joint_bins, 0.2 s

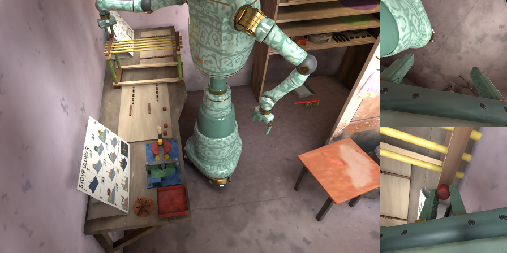R joints 33 57 4 48 82 -118 97, 359 -692 1092, 0 -1 -100, 100 -7 0, 23. L joints -44 54 -38 98 6 -33 70, -23 361 796, 6 -5 -100, 8 100 -4, 110. Torso joints 536. Base. Camera 952 1034 2020, -39 -56 -73, -79 61 -4

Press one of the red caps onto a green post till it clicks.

126 129 130 134 133 122 134 0 128 128 128 127 128 129 128 255 128 128 128 128
